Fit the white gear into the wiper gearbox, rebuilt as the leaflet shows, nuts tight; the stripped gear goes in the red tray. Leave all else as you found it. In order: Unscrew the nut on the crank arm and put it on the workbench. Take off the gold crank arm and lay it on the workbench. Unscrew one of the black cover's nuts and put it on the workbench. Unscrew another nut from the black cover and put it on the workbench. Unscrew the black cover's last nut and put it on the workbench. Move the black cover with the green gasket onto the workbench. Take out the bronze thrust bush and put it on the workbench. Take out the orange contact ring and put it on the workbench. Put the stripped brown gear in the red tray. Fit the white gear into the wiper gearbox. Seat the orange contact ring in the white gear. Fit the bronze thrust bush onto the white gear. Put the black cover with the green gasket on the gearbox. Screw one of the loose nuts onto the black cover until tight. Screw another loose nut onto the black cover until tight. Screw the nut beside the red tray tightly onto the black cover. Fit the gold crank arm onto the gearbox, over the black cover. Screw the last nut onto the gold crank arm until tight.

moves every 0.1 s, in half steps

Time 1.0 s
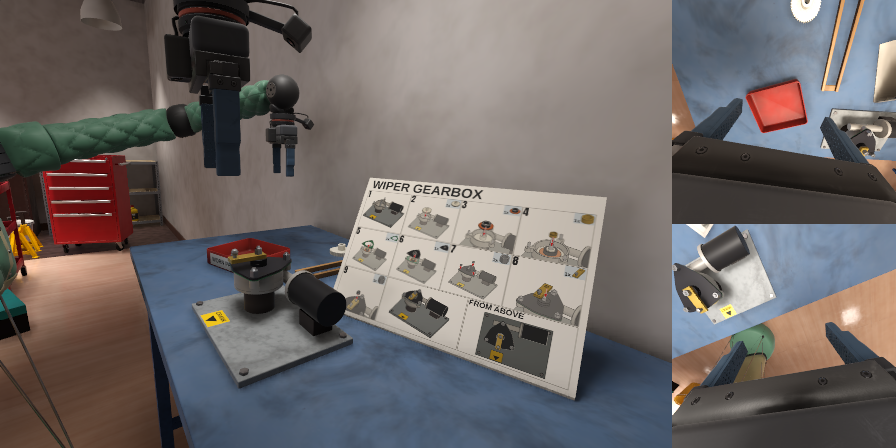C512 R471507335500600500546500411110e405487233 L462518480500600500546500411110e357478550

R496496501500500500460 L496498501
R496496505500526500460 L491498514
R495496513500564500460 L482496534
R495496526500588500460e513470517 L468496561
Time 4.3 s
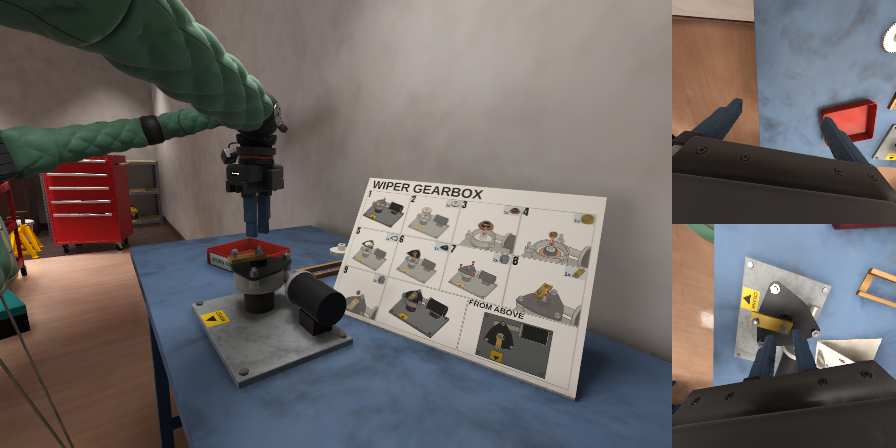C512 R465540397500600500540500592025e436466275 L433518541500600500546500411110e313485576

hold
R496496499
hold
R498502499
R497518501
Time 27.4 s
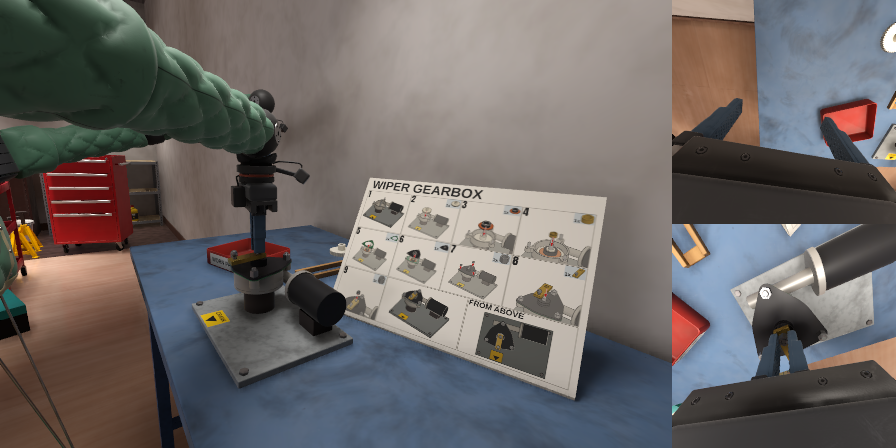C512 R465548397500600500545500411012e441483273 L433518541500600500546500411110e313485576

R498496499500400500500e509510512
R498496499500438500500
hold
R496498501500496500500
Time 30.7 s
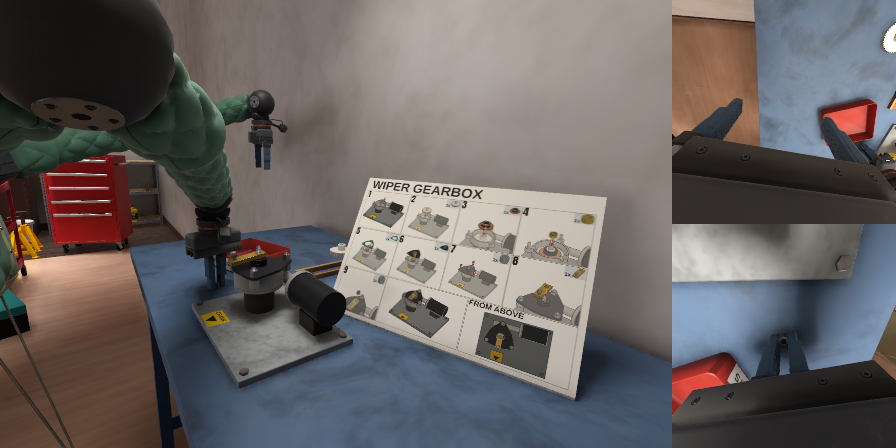C512 R434580422500600500434500425012e455482305 L433518541500600500546500411110e313485576

hold
R499498497500500500500
hold
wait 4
R499500497
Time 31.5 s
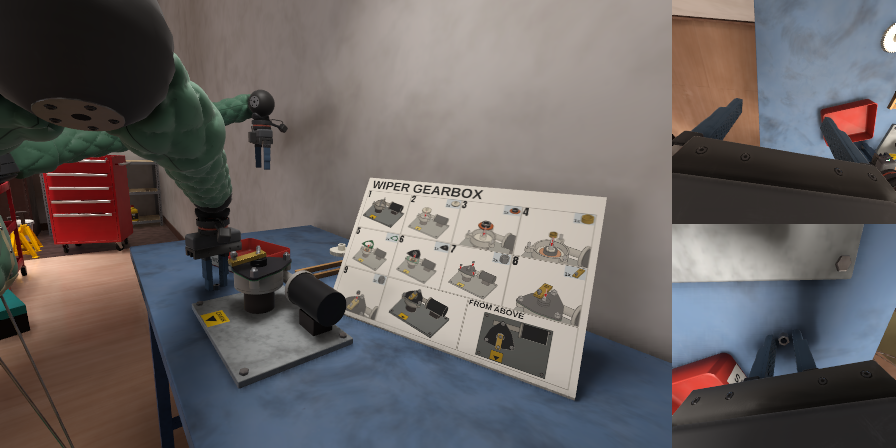C512 R434580422500600500434500425024e455482305 L433518541500600500546500411110e313485576

hold
hold
hold
R499476497
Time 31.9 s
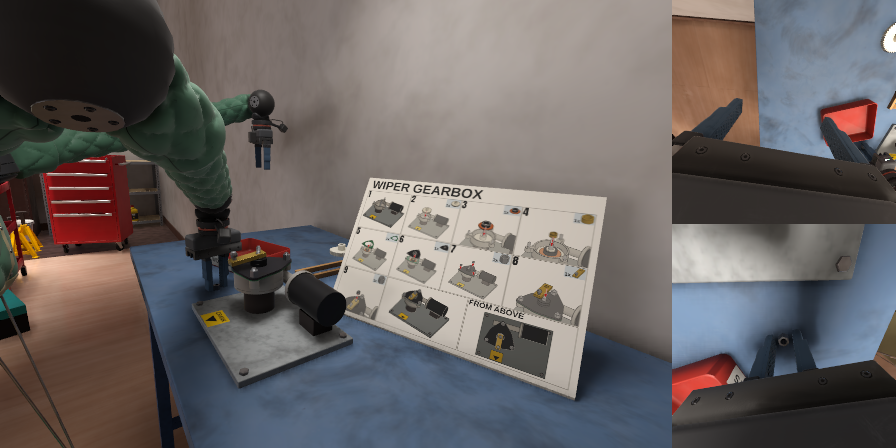C512 R434580422500600500434500425024e455482305 L433518541500600500546500411110e313485576

R499452497500502500512
R499432497500508500500e491472495
R502420494500518500500e487464489
R514414484500548500500e481464474
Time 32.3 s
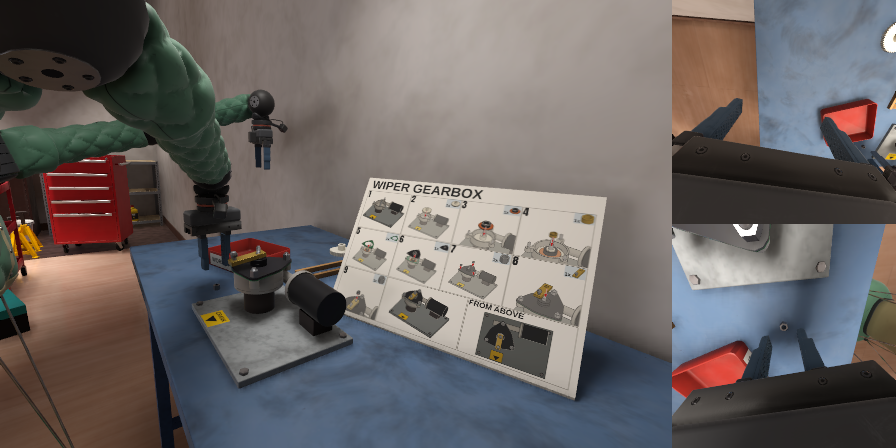C512 R434565421500600500426500433036e453476302 L433518541500600500546500411110e313485576

R526416469500576500500e477470458
R543414449500590500500e470474441
R554420436500590500500e465480430
R563428431500592500500e464488428
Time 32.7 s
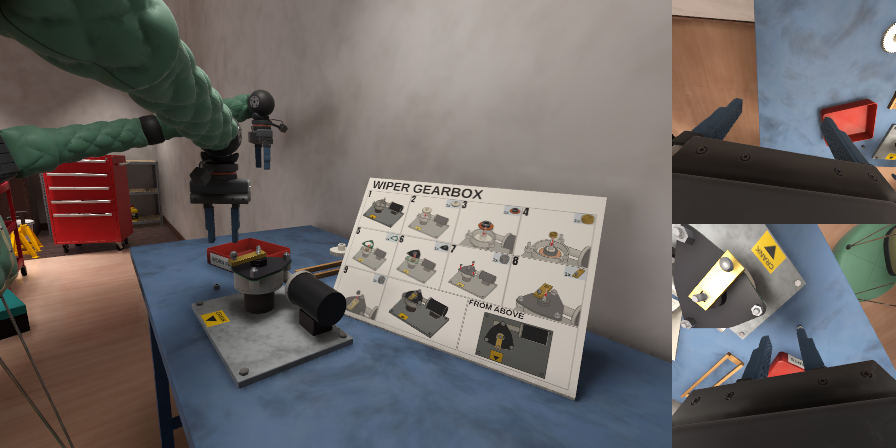C512 R444547410500600500400500493036e445469288 L433518541500600500546500411110e313485576

R563444429500590500500e467498437
R561468430498590499500e473506444
R555494439498588499500e481512457
R543510451498592499500e490512475
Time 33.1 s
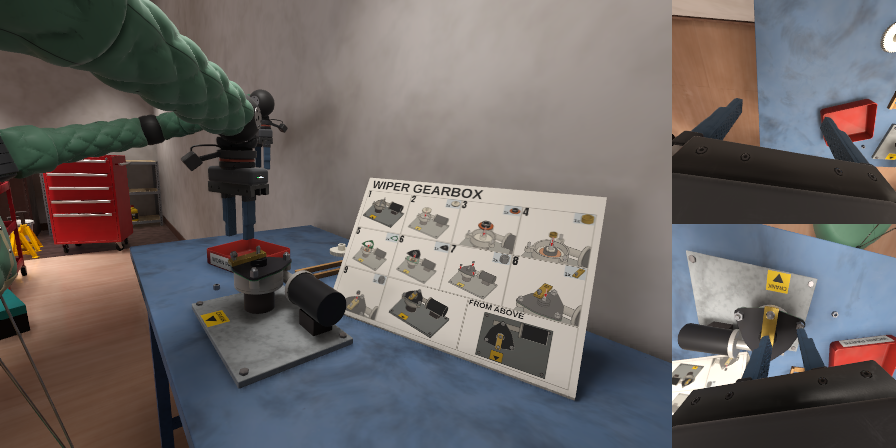C512 R457543396500600500418500558036e437470273 L433518541500600500546500411110e313485576

R528514468500586500500e495506490
R512508485500550500500
R501500496498518499500
hold
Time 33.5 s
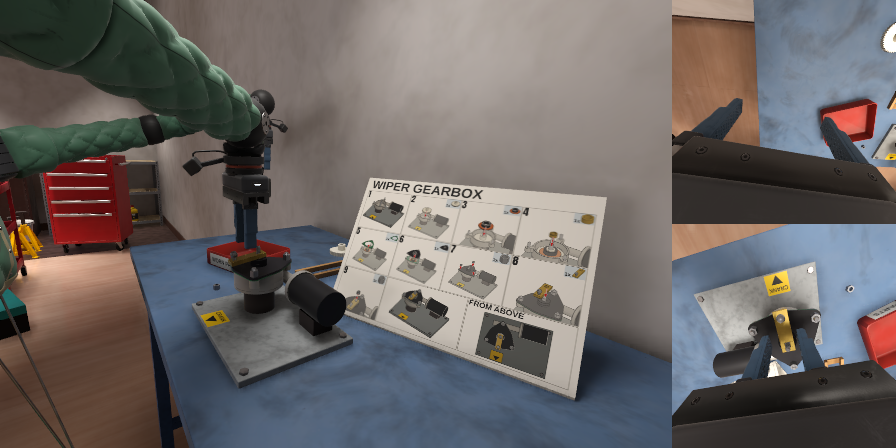C512 R460545393500600500441500581036e436471270 L433518541500600500546500411110e313485576

hold
R498498499
hold
R498508499
R498526499
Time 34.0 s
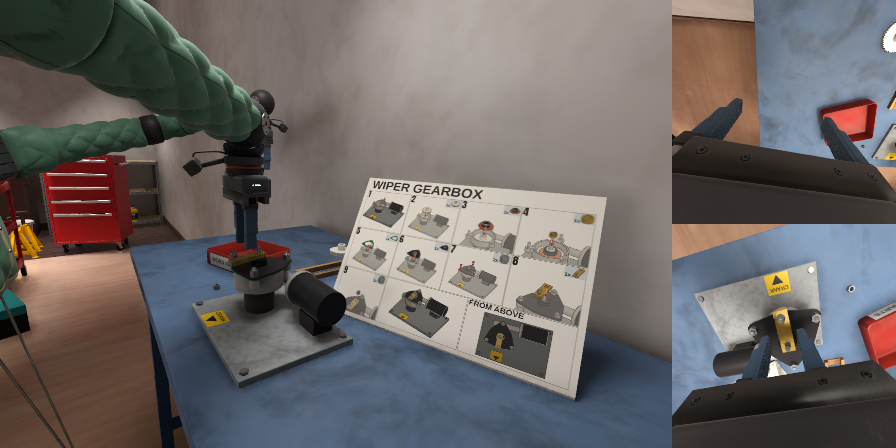C512 R460545393500600500441500580036e436471270 L433518541500600500546500411110e313485576

R498532499
R496526501
R497514501
R498504499
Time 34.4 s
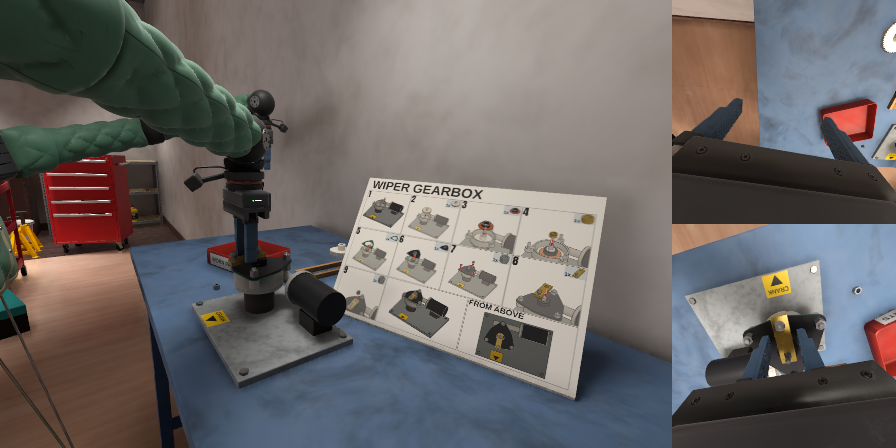C512 R460552393500600500440500580036e437473271 L433518541500600500546500411110e313485576

hold
hold
R497496501501500498478
hold
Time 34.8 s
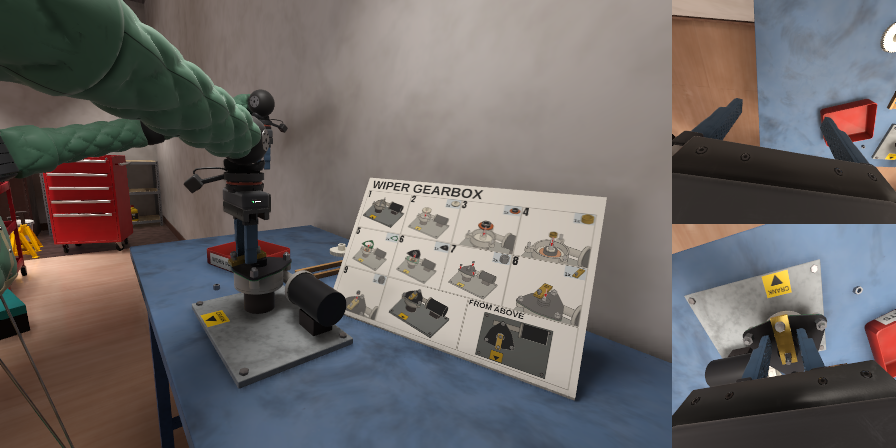C512 R460552393500600500440500580036e437473271 L433518541500600500546500411110e313485576

R498496499500500500500
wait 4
R497496501500500500490
hold
hold
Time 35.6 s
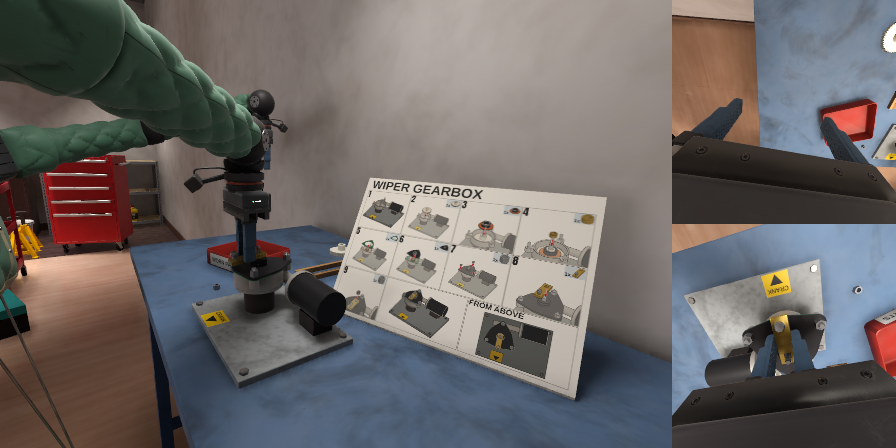C512 R460552393500600500440500580021e437473271 L433518541500600500546500411110e313485576

hold
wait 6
R497480501
R496462501
R497448501e498480506
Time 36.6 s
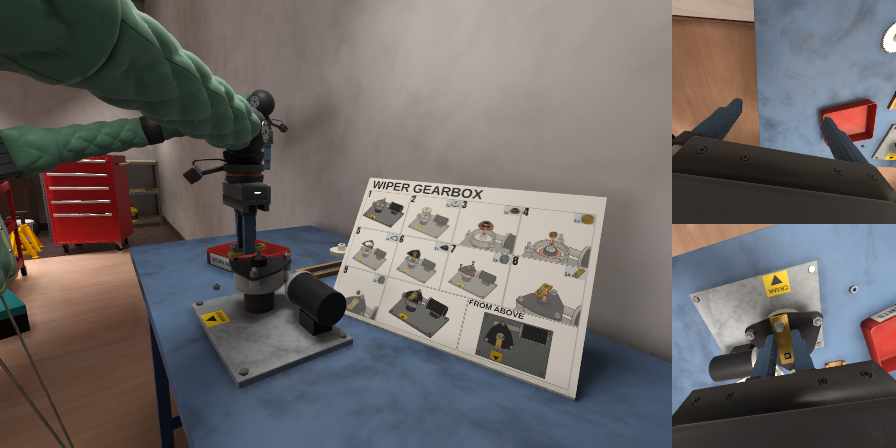C512 R460548393500600500440500580021e437473271 L433518541500600500546500411110e313485576

R499446497500502500500e497480508
R504454489500510500500e496488501
R515470476500518500500e493498491
R529484455500524500500e489512477
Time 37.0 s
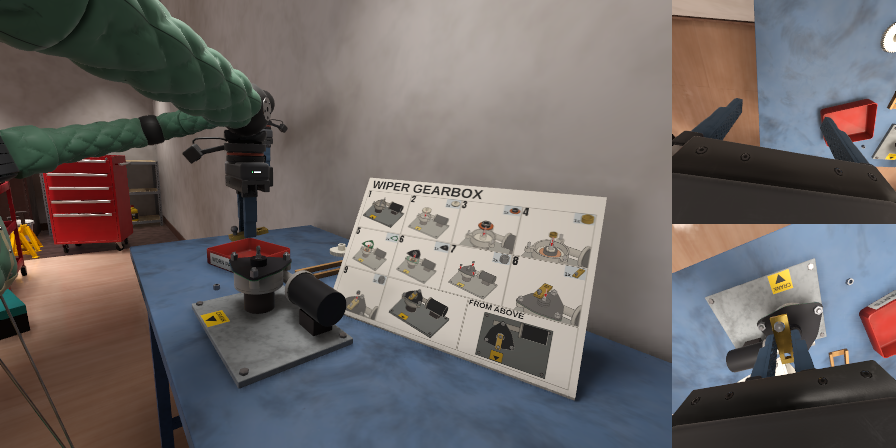C512 R462539391500600500446500584021e434470268 L433518541500600500546500411110e313485576

R541494438500526500500e485522465
R549498428500526500500e482526462
R551498422498524499500e482532462
R554502419498526499500e484550461
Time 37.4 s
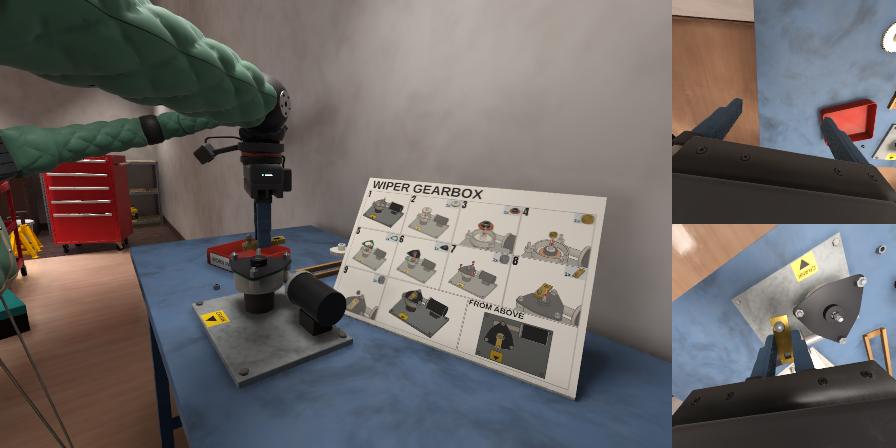C512 R472539376500600500464500593021e428476257 L433518541500600500546500411110e313485576

R553510423500526500500e487552466
R553532423500524500500
R553550423499524497500
R550564424499526497500
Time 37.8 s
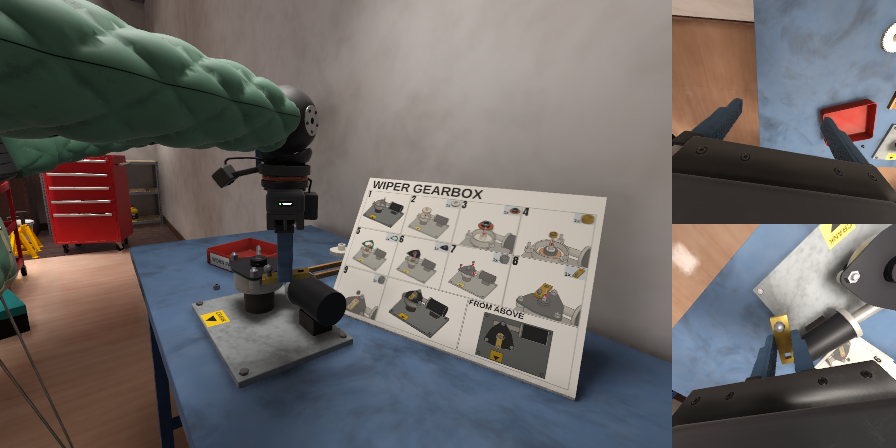C512 R486548357500600500485500599021e423488248 L433518541500600500546500411110e313485576

R553572423498526499500e490532481
R548572430500524500500e492524487
R543572437501526498500
R529570453499524497500e504532499
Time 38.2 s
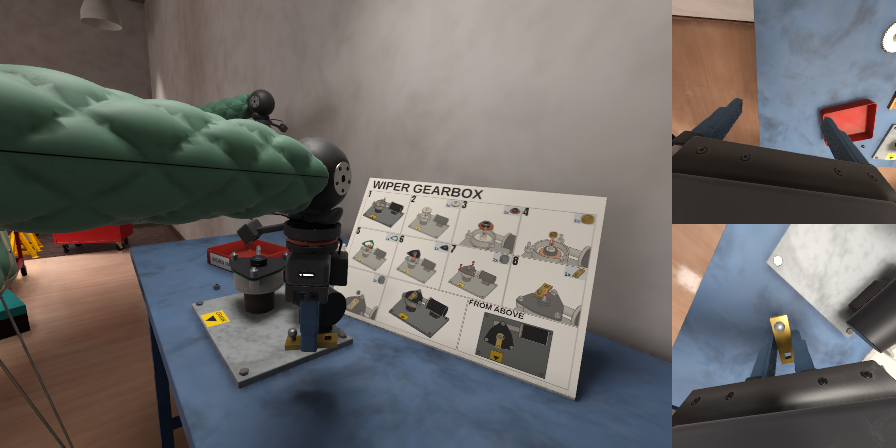C512 R496565342500600500504500600021e419496242 L433518541500600500546500411110e313485576

R518572468498520499500e511530506
R507562487500512500500
R501546498
R497530501
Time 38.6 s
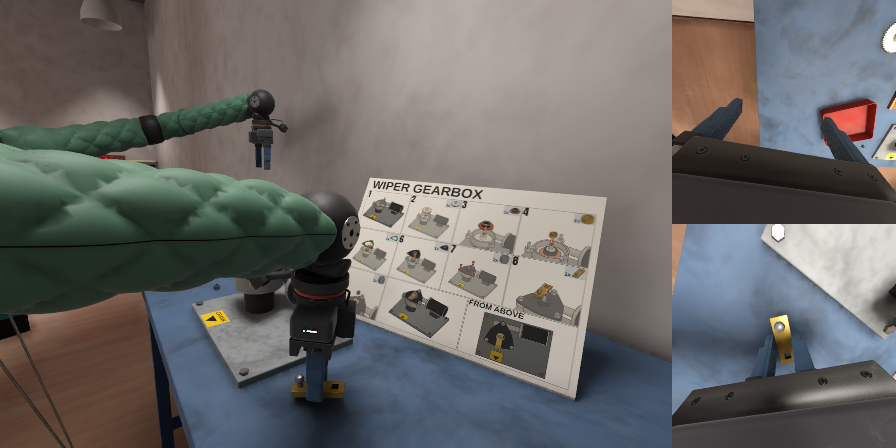C512 R498578339499600500511500599021e419501241 L433518541500600500546500411110e313485576

R497516501
R497504501e513508511
R497500501501500498515e510510508
R496502501
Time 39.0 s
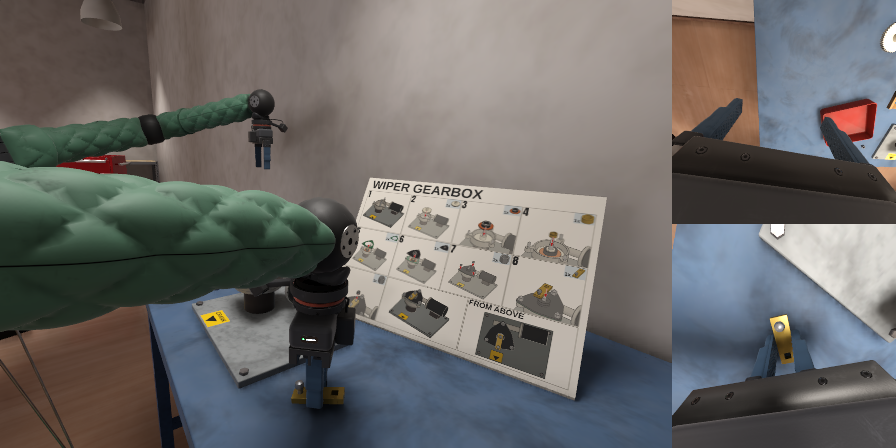C512 R498579339500600500511500599021e419503241 L433518541500600500546500411110e313485576

hold
hold
R497496501
hold
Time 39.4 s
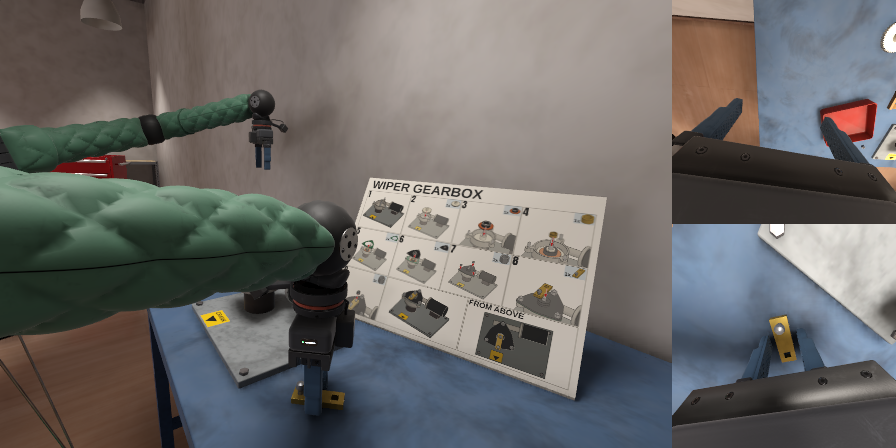C512 R498580339500600500511500599036e419503241 L434518541500600500546500411110e313485576

hold
hold
hold
R497478501
R497456501
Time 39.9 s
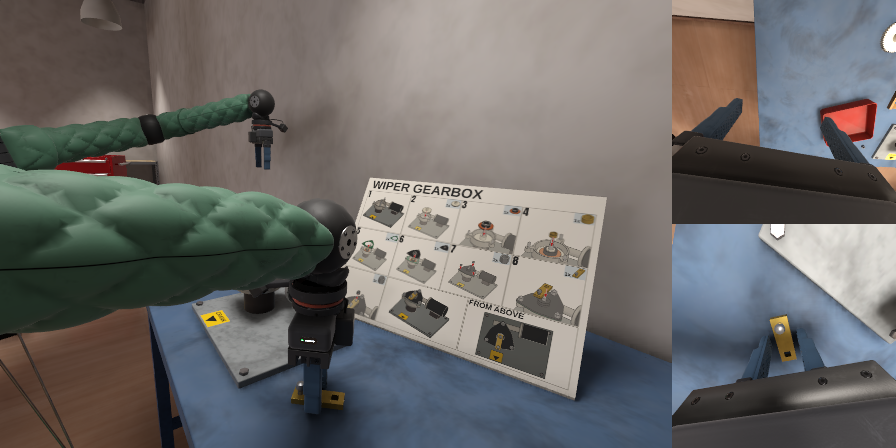C512 R498579339500600500511500599036e419503241 L433518541500600500546500411110e313485576

R495436502500502500500
R491426507500504500488
R479418524498508499500
R465414545497512501500
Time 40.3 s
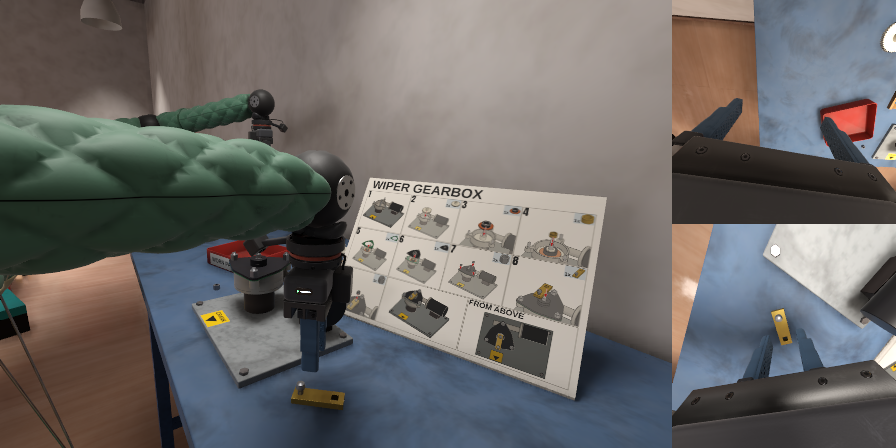C512 R496564341501600500515500599025e418501241 L433518541500600500546500411110e313485576

R451412566499512502500e527460531
R442414579500512500500
R436414586500512500500
R434418585499514502500
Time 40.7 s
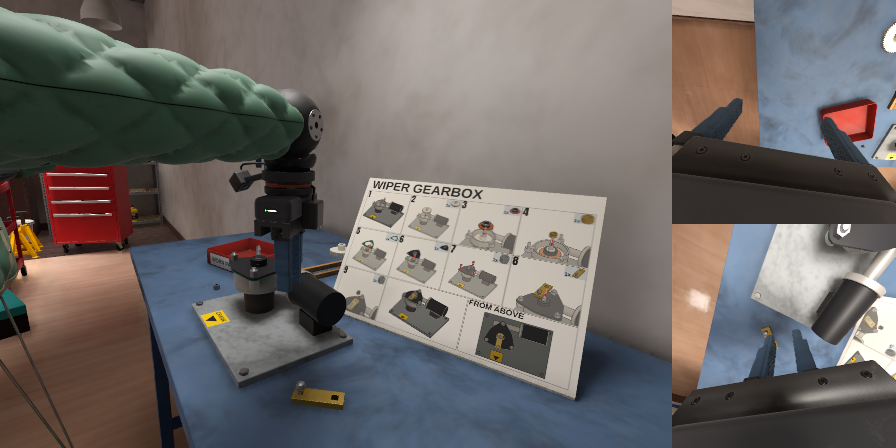C512 R486548355501600500523500597024e423493246 L433518541500600500546500411110e313485576

R437440582500514500500e539458552
R434462585500512500500e538456554
R441488577502512501500e536466553
R450510565502512501500e535478551
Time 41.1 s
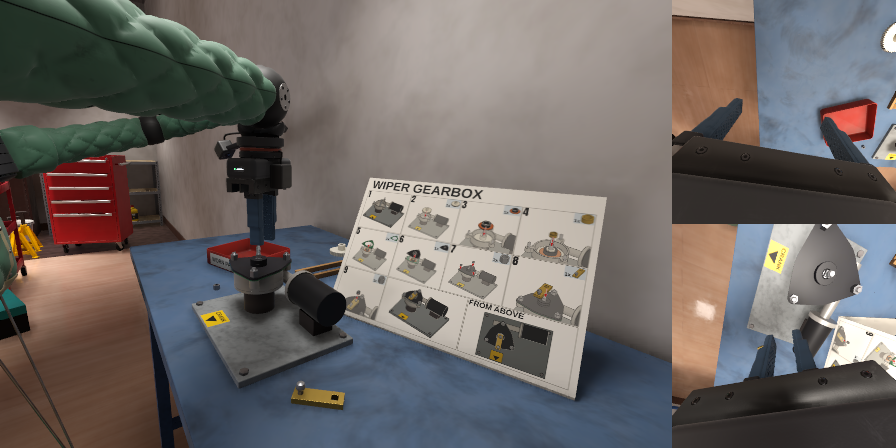C512 R473537373501600500532500595024e429485255 L433518541500600500546500411110e314485576

R463538546501512503500
R478560526499510502500
R490564511
R495554502
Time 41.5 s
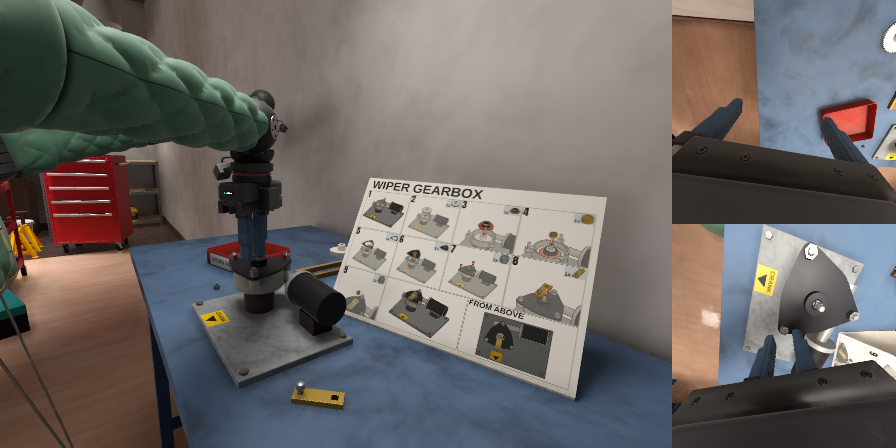C512 R467549382500600499540501592024e433486260 L433518541500600500546500411110e313485576

R498536499
R498520499
R497508501
R497500501501500498476
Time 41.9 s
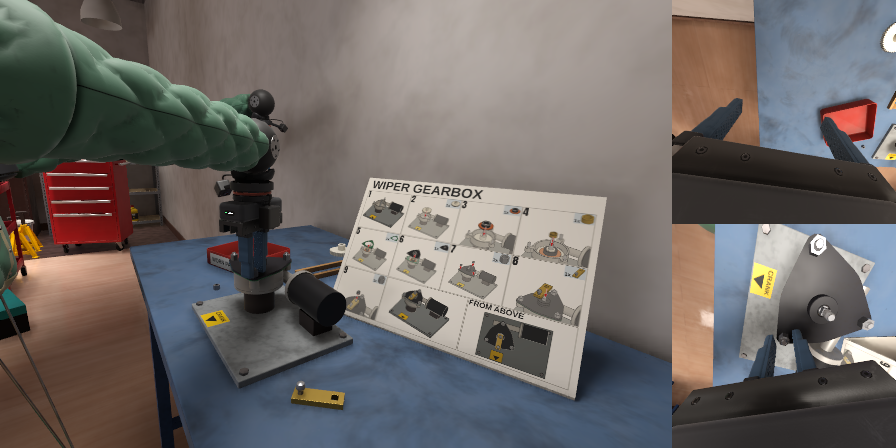C512 R467555382500600500540501592024e434488260 L433518541500600500546500411110e313485576

hold
hold
hold
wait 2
R497496501500458500500e507494511
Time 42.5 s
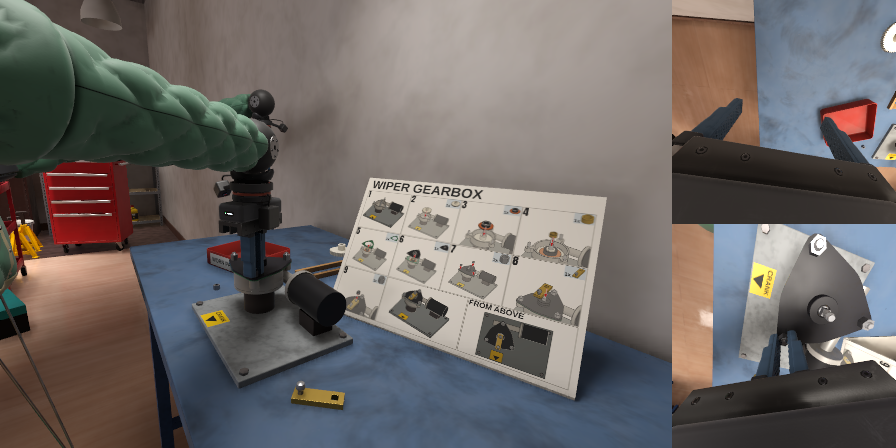C512 R467555382500600500540500592012e434488260 L433518541500600500546500411110e313485576

R497496501500414500500
R497496501500400500500
R497496501500398500500e509504510
R497496501500398500500
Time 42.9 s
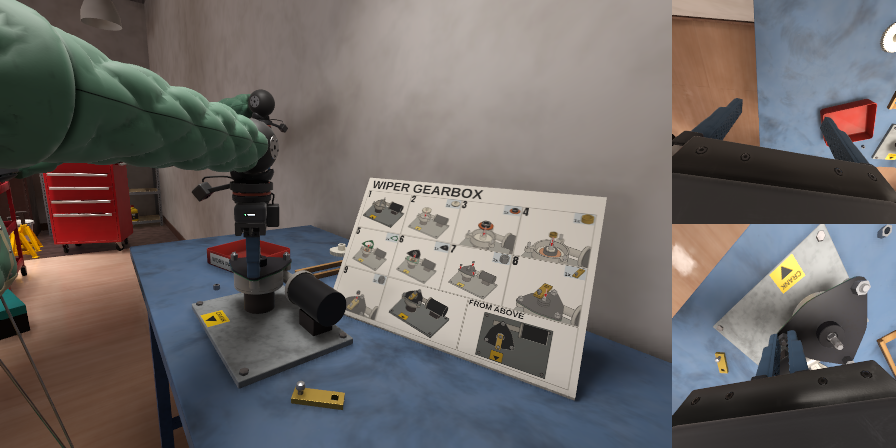C512 R467555382500600500480500598012e434489260 L433518541500600500546500411110e313485576

R497496501500400500500e509502512
R497496501500398500500
R497496501500400500500e509502512
R497496501500400500500
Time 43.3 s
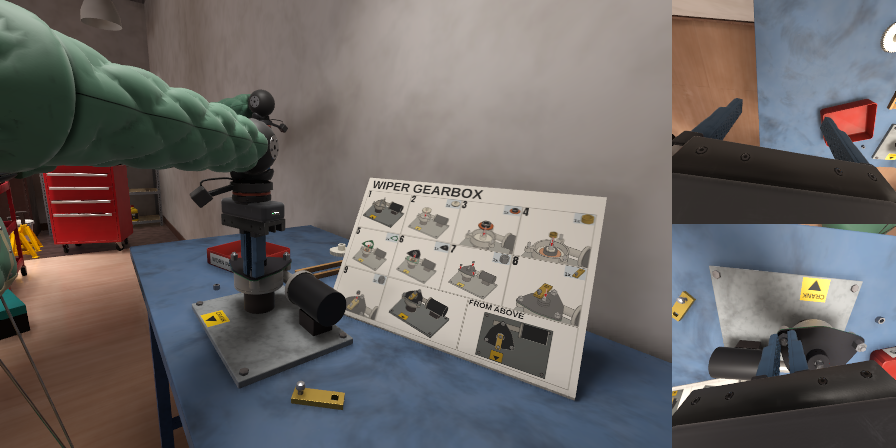C512 R467555382500600500418500558012e434490260 L433518541500600500546500411110e313485576

R497496501500396500500
R497496501500398500500e509502512
R497496501500400500500
R497496501500398500500
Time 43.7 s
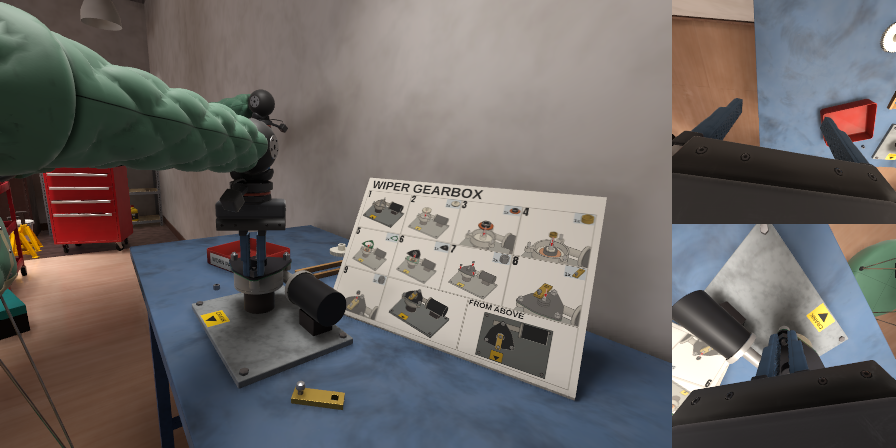C512 R467555382501600500403500475012e434491260 L433518541500600500546500411110e313485576

R497496501500398500500e509502512
R497496501500400500500
R497496501500398500500
R496496501500400500500e509504512
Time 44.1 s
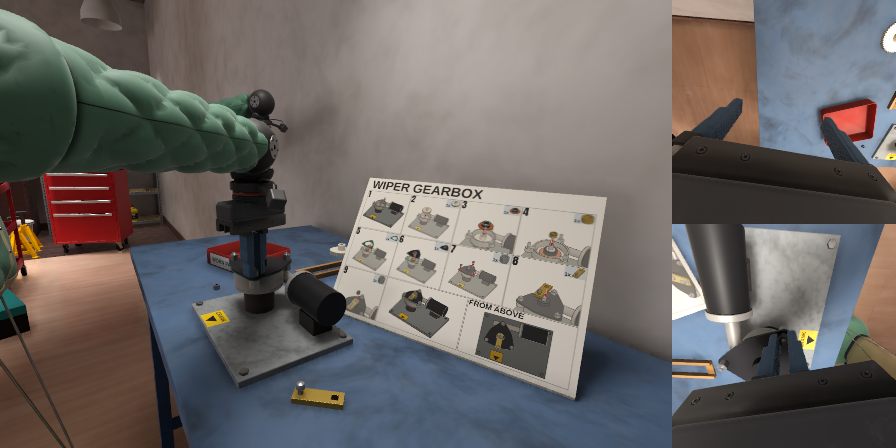C512 R467555382501600500448500415012e434492260 L433518541500600500546500411110e313485576

R496496501500398500500
R496496501499396502500e509498512
R496496501499398502500
R496496501500398500500
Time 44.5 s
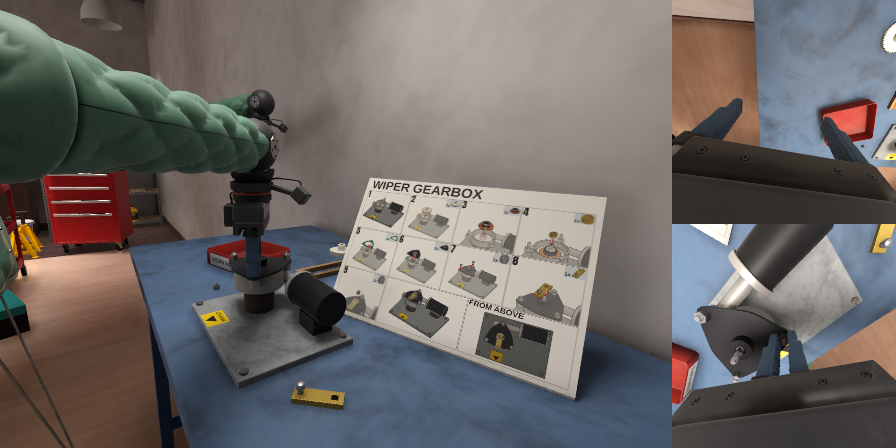C512 R467555382500600500522500402012e434492260 L433518541500600500546500411110e313485576

R496496501500398500500e509502512
R496496501500400500500
R496496501500406500510
R497496501500442500500
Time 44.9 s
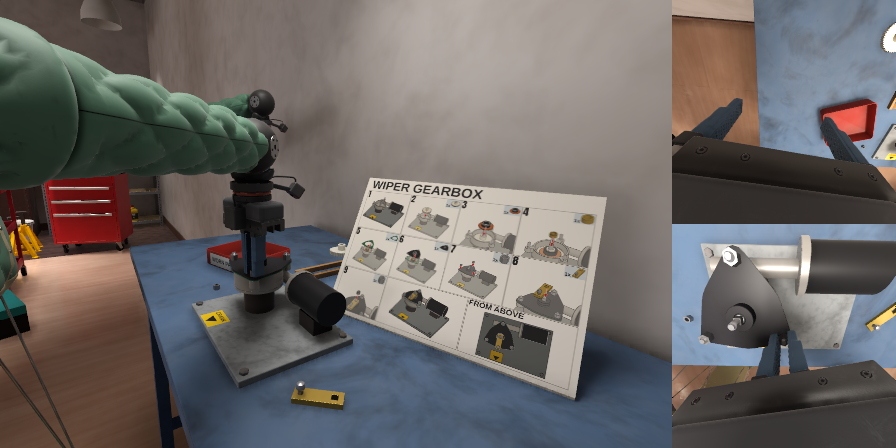C512 R467555382500600500582500443012e434494259 L433518541500600500546500411110e313485576

R497496501500478500500
hold
R498498499498508499500
R498498499500546500500e507492511
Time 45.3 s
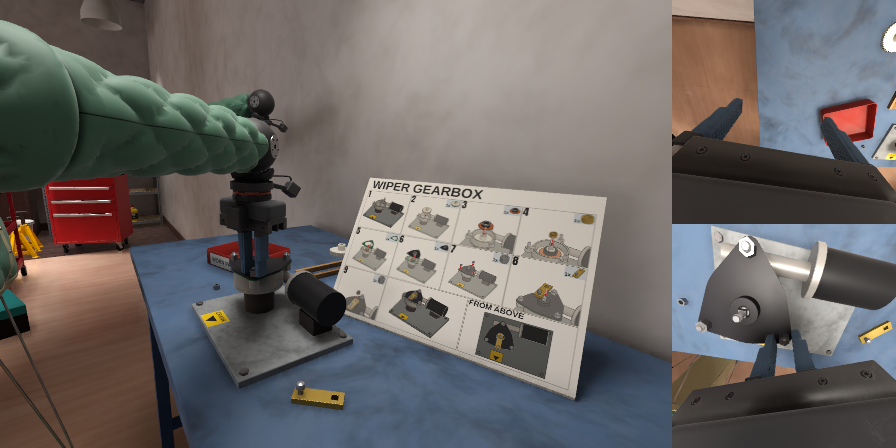C512 R467554382500600500587500451022e435494260 L433518541500600500546500411110e313485576

R497498501500584500500
R496496501500604500500
R496498501500606500500e507498509
R498496499500606500500
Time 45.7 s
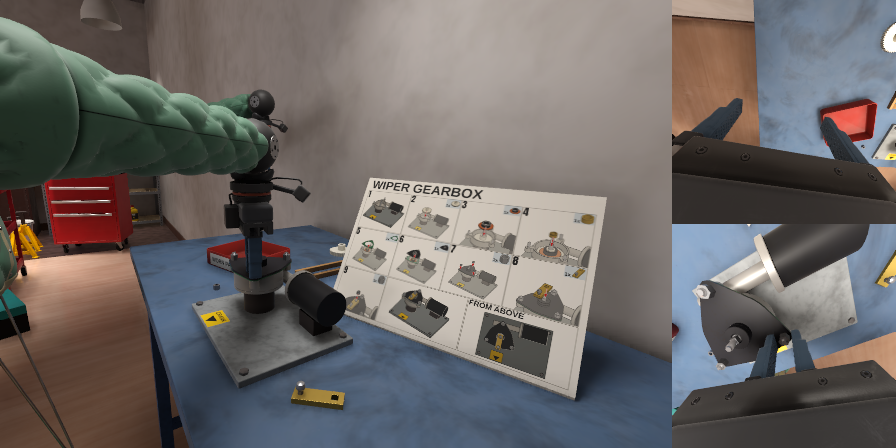C512 R466555382500600500541500409022e434493260 L433518541500600500546500411110e313485576

R498496499500606500500e507492511
R497498501500606500500
R497496501500606500500
R498496499500606500500e507494511
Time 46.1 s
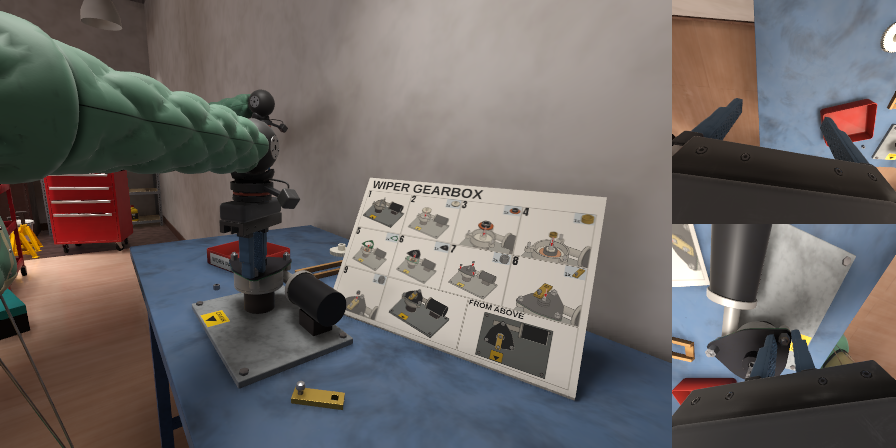C512 R467555382500600500455500411022e434492260 L433518541500600500546500411110e313485576

R498496499500606500500
R497496501499604497500e508490513
R496498501498608499500
R497496501500608500500
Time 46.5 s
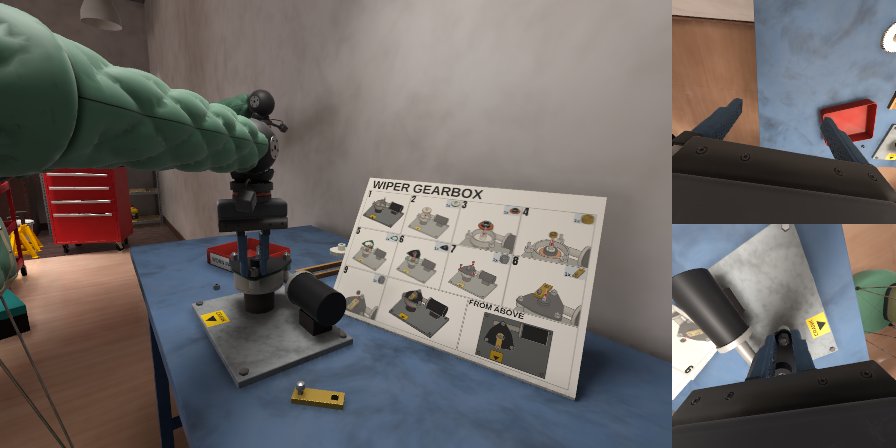C512 R467555382500600500404500472022e434491260 L433518541500600500546500411110e313485576

R497496501500604500500e507496509
R498496499501606498500
R498496499501608498500e506488513
R496498501500606500500
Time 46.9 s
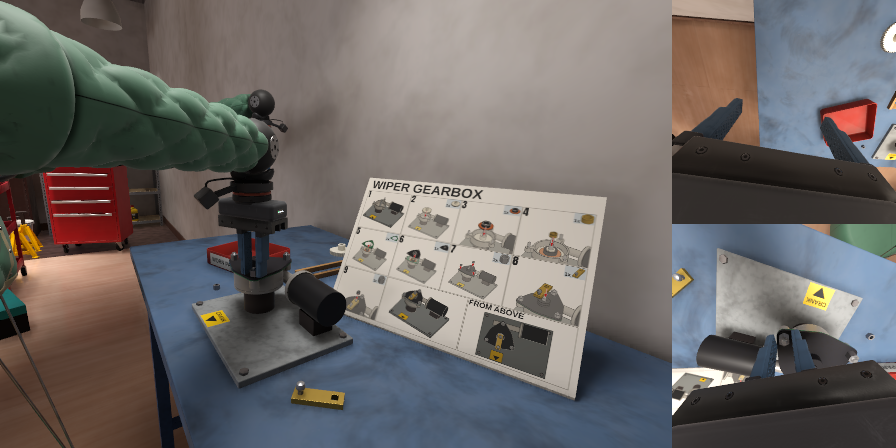C512 R467555382500600500408500540022e434490260 L433518541500600500546500411110e313485576

R497496501500606500500
R497496501500606500500e508494513
R497496501500606500500
R497496501500606500500e508492513
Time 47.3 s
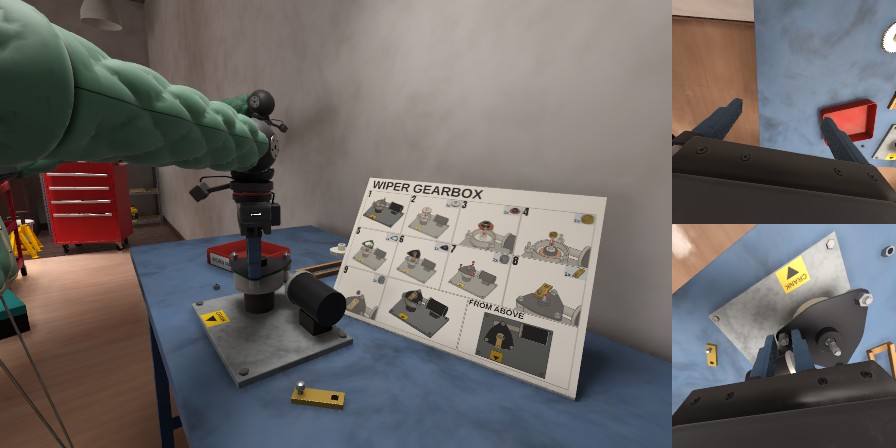C512 R467554382500600500476500597022e434489260 L433518541500600500546500411110e313485576

R498498499500606500500
R496496499500606500500e507490515
R496496501498608499500
R497496501498606499500
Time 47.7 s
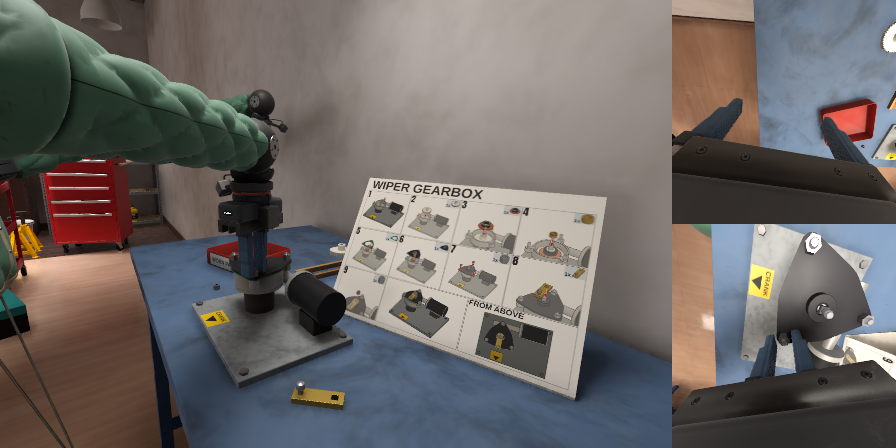C512 R467554382500600500552500585022e434487260 L433518541500600500546500411110e313485576

R497498501500600500500e508492513
R498498499500562500500
R498496499500522500500
R496496501500504500500
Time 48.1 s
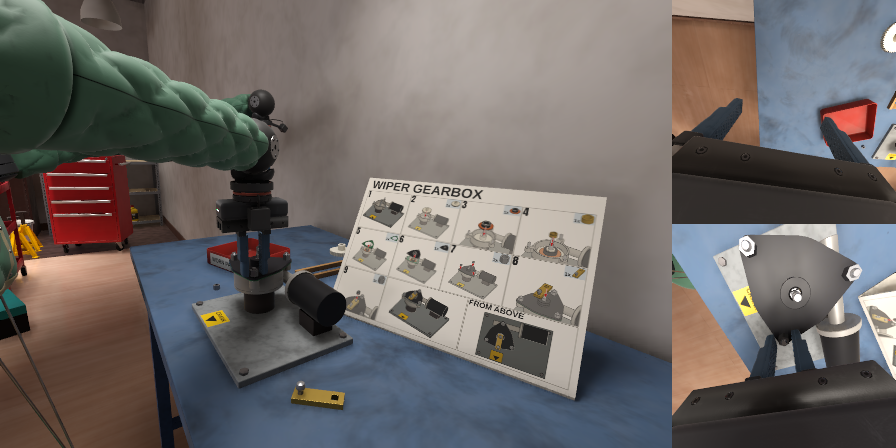C512 R467555382500600500586500551022e434486260 L433518541500600500546500411110e313485576

R497496501500500500486
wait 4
R497498501500500500495
hold
hold
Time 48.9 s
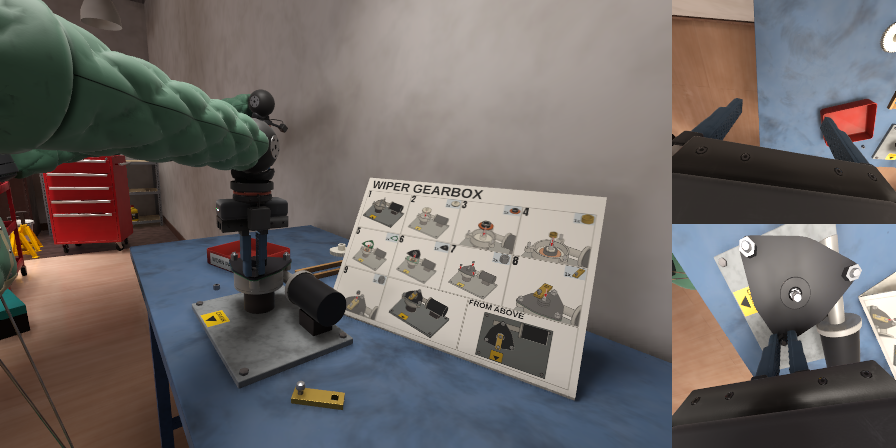C512 R467554382500600500586500551012e434486261 L433518541500600500546500411110e313485576

R497498501501456498500
R497496501501410498500
R497496501500392500500e509504510
R497496501500394500500
